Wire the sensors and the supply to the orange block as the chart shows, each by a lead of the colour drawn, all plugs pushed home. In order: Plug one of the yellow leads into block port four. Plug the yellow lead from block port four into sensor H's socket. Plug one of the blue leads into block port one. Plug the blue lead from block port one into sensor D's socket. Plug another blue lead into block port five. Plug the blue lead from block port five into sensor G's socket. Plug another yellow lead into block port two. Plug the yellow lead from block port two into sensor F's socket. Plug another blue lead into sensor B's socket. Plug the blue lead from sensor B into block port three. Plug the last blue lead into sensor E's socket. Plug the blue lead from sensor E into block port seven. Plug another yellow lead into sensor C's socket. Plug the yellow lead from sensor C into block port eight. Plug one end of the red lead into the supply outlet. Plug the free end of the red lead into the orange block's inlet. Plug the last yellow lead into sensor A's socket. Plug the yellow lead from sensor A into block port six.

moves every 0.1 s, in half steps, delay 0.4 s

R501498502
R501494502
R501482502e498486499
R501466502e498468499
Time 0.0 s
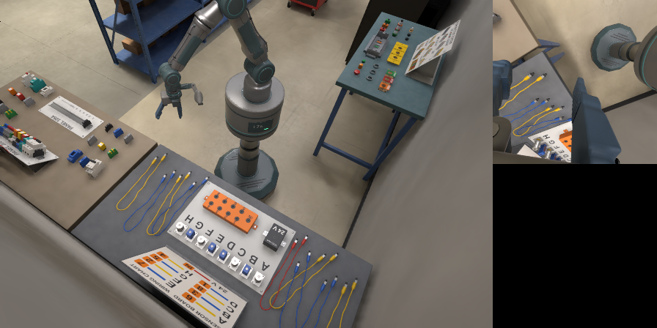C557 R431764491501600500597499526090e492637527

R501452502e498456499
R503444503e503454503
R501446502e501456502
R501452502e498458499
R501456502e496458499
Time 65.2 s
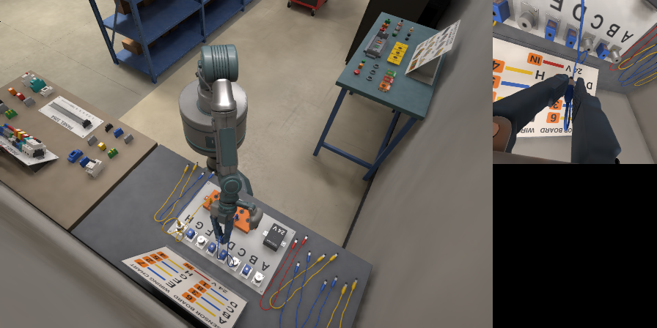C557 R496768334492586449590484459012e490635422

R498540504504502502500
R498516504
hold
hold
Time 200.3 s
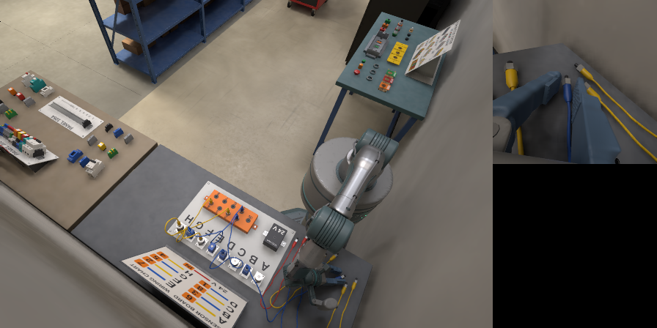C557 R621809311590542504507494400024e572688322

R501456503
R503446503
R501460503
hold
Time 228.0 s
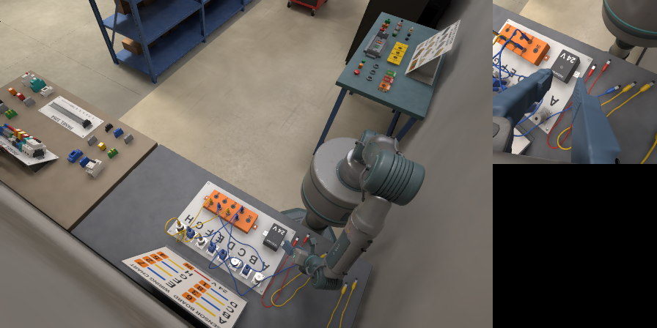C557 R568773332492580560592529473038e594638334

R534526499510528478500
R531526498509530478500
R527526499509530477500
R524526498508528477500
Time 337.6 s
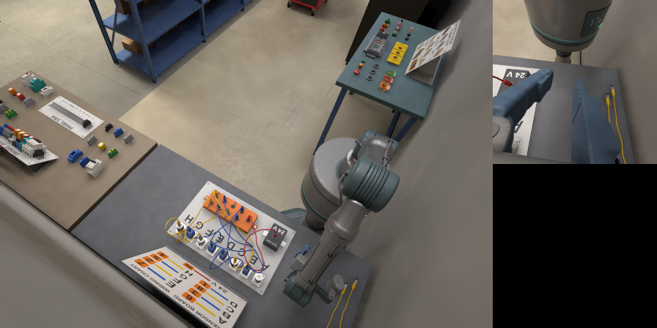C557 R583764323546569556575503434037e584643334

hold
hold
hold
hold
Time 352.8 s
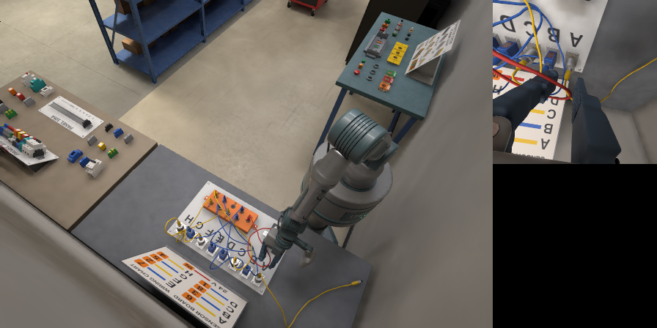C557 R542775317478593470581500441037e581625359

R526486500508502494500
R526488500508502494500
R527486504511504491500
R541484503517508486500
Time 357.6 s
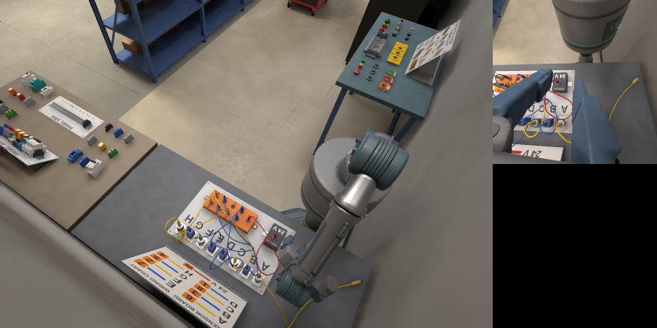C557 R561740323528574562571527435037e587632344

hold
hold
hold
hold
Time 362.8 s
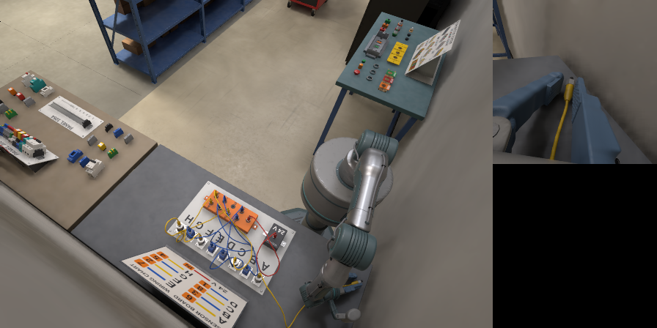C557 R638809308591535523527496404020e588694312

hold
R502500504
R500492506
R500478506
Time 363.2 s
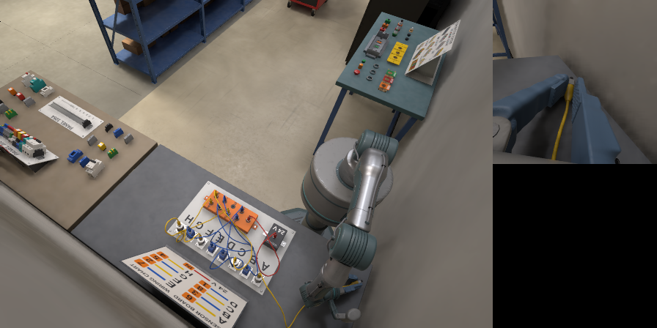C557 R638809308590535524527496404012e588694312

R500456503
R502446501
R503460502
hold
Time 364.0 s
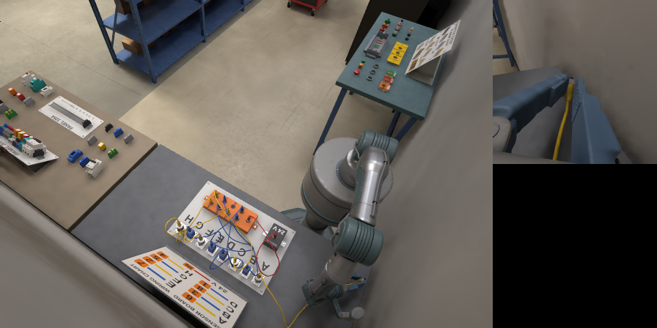C557 R638800308590536524527497404012e589685313

R471446511492492514500
R471446513489480522500
R471448513489476526500
R472452512488476526500
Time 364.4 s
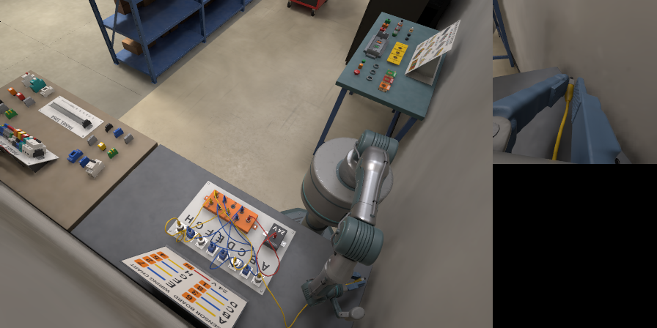C557 R636797309590538523527496404012e588680315

R471454514487476525500
R469452515487476525500
R468452516487476528500
R464454517486476527500
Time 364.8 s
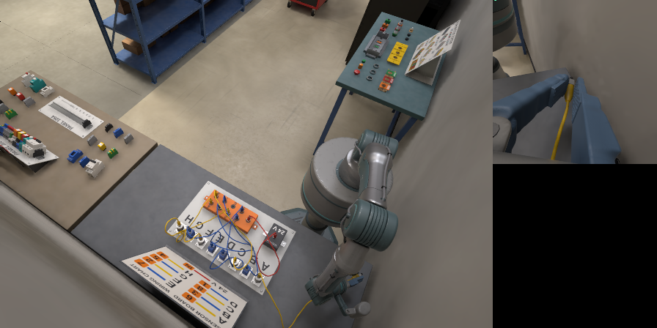C557 R630787311578554531541494409012e592662319

R461454520486478527500
R456454520487478528500
R453456523485480529500
R450458525484480529500
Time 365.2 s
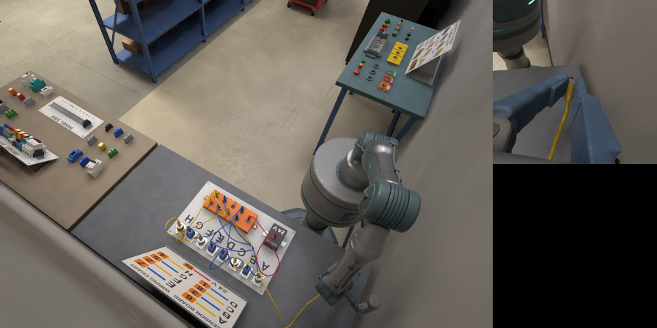C557 R623778314561570537556494418012e598645326

R446458531484480529500
R441460534485480530500
R436462537484482529500
R429464539486482529500
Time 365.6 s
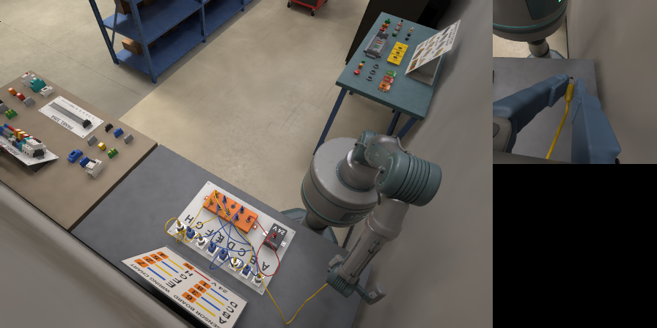C557 R613769318541584535568498427012e603630337

R421466541484484530500
R416468541482484531500
R411466541481486530500
R406464540480488529500
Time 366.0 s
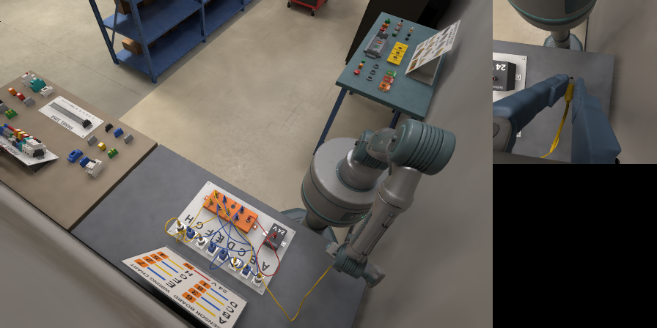C557 R600761325519594529577504437012e607618350

R401466540482490529500
R399470539482492529500
R401474542482496526500
R402476545482498523500
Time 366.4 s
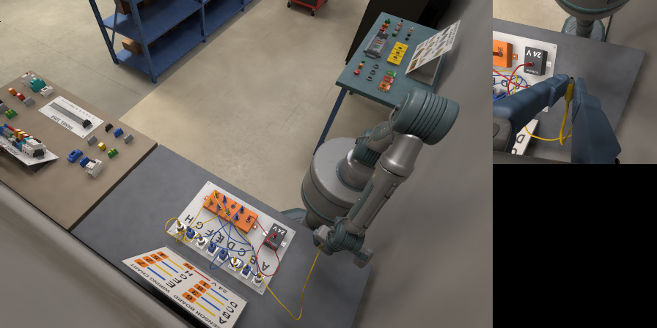C557 R582755333497599516582511443012e608610365

R403480554485500521500
R405484557487500519500
R408488560489500518500
R410492563489500515500
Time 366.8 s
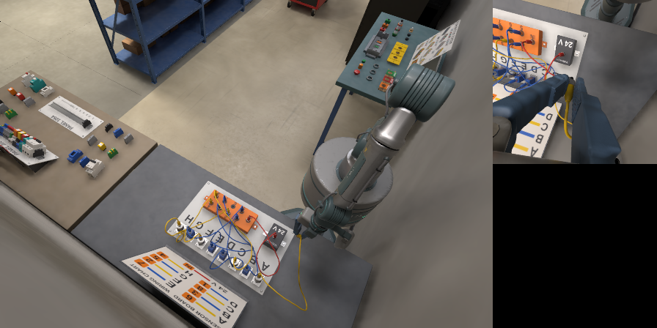C557 R561750341480598502581518445012e607606377

R412498569488500514500
R413500570488502511500
R413502575487500509500
R413502578487498509500
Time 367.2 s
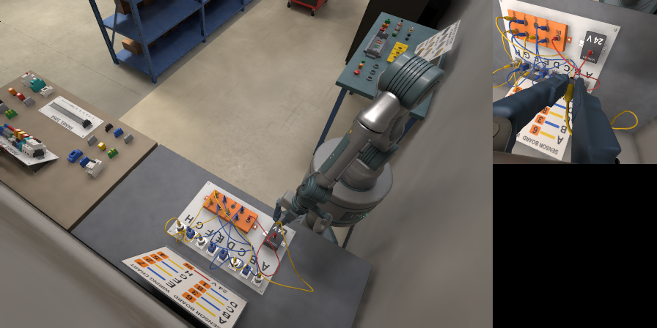C557 R543748352469595493580522444012e602605385

R416506582486496508500
R421510582486494505500
R431526579486492500500
R439544574485490496500
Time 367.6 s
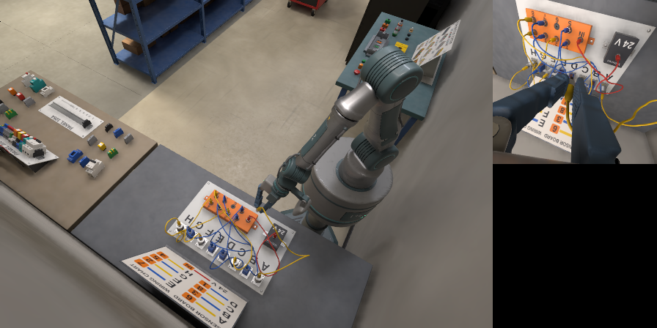C557 R525750366463591483579521442012e592608392

R453566564486488490500
R466582552488488489500
R478594537493494488500
R487602526496500489500
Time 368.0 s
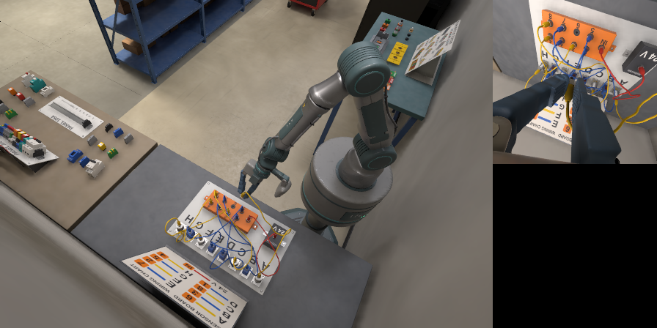C557 R510756381465589471582515445012e578614402

R495606512499502487500
R502604503499502487500
R504584500500502488500
R504560500500502493500
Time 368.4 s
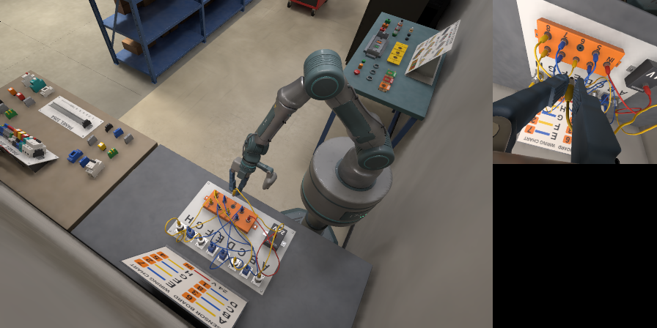C557 R505775390475590463586504449012e558629410

R504530500
hold
hold
hold
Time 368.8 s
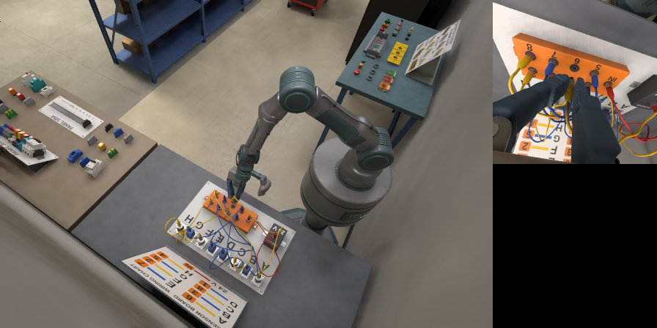C557 R504793390482591463586496448012e547644412

R502498499
hold
R501498497
R502498496
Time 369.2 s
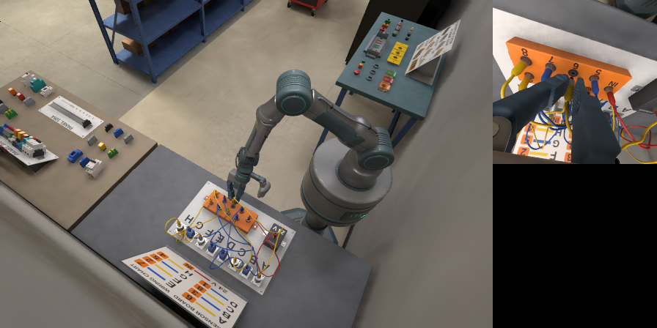C557 R505795390482591463586496448012e546645412

R502498496
hold
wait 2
R504506500497500502500
R507514500493500504500
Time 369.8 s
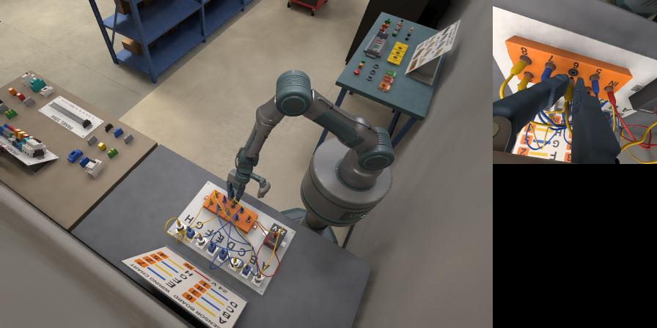C557 R504795390482591463586496448012e546645411

R505516501
R503512501
R502508499
R503506498
R503504501
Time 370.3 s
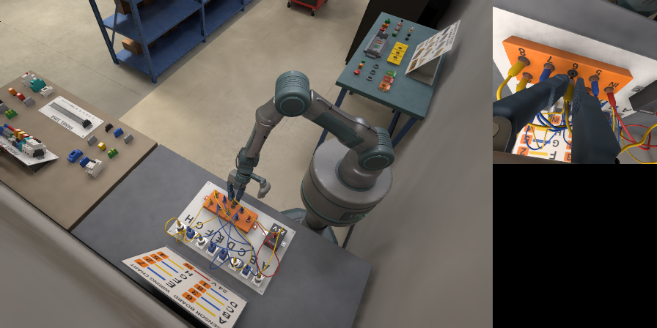C557 R505797390481590461586496448012e544648413

R503504501
R502504499
hold
hold
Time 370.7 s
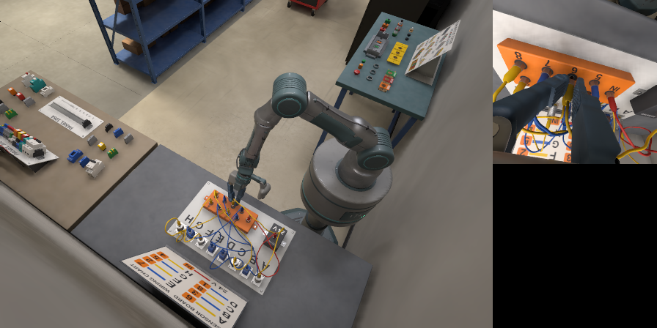C557 R505799390481590461586496448012e543649413

hold
R502506499
R502510499
R502514499
R502514499
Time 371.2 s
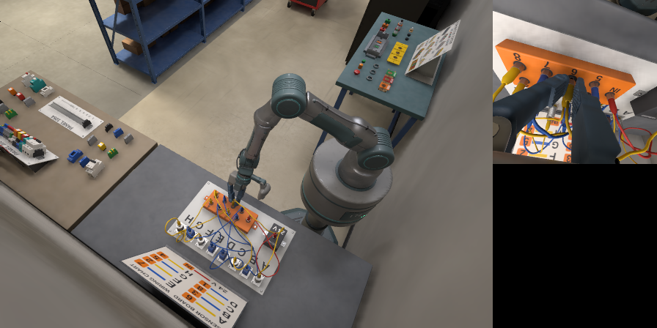C557 R505799390481590461586496449011e543650413

R501516497
R501518497
hold
hold
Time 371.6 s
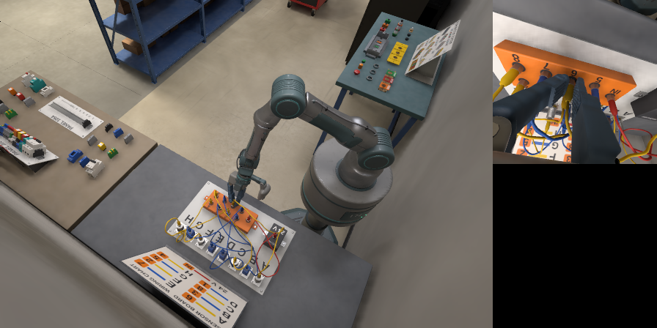C557 R505801390480590460586496449011e542651413

R502506499
R503502501
R503500501
R503496501
hold
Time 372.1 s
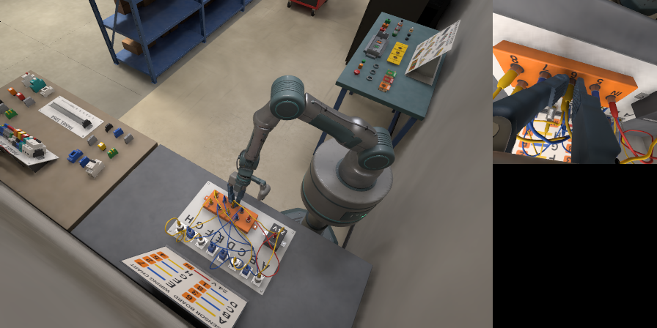C557 R505802390480590460586496449011e542652413

hold
hold
R503496501501500502510
hold
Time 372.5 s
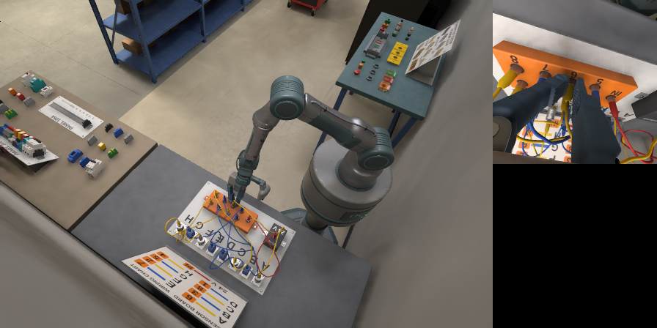C557 R505801390481590461586496448011e542651413

hold
hold
hold
R504496500
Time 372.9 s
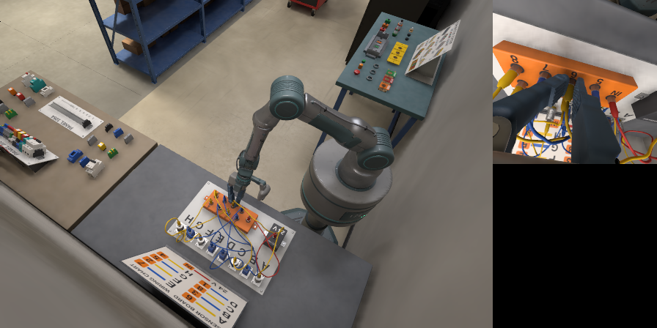C557 R505801390480590461586496449013e542651413

R506494499
R512482504
R514464512498502501500
R518438517499506505500
R518414517499508510506
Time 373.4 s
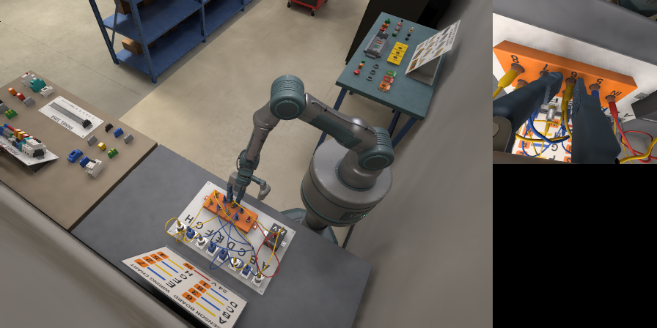C557 R505801390480590461586497448022e542651413

R519400504501508513500
R520396490500506514500
R531414467501500512500
R548438446501494509500
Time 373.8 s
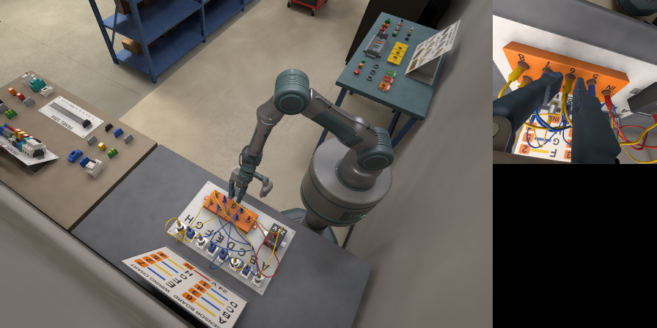C557 R508792393477589461584498446022e549640415

R563478432501492502500
R566516429502490496500
R552556444502492492500
R535584465503496489500
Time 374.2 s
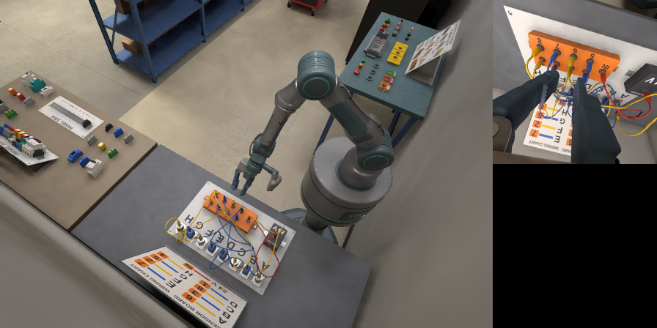C557 R513773389468587463583506444028e563625410

R520586483502500487500
R510570494501500490500
R507540500
R505516501
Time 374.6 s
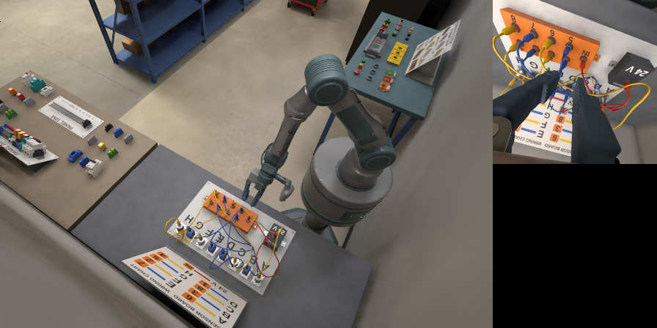C557 R524779377472589463586505449028e557630401

R504500502500500500500
R503498501
R500498500500500500493
R498506497
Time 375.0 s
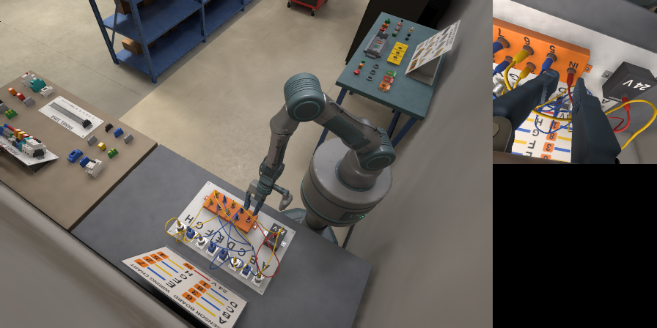C557 R526792375477590464586501449028e550639400

R493516492501500497500
R491526489
R492530486
R495530487
